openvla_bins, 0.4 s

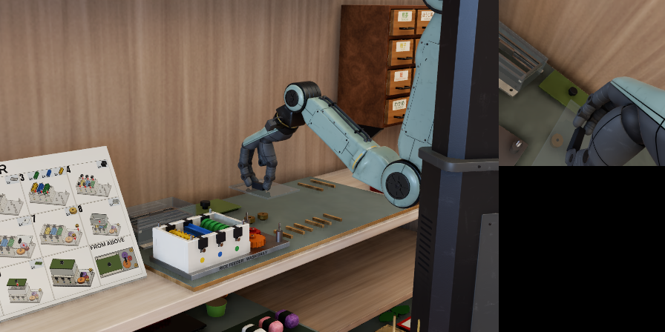R 24 39 1706, -1 97 25, -70 -18 69, 34, tips 20 28 148, 31 82 150, 8 81 149, -14 52 67. Base. Camera 579, 1 -97 -24

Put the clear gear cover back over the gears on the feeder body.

113 129 58 129 129 128 42 128 128 128 128 128 128 128 128 128 128 128 128 128 128 128
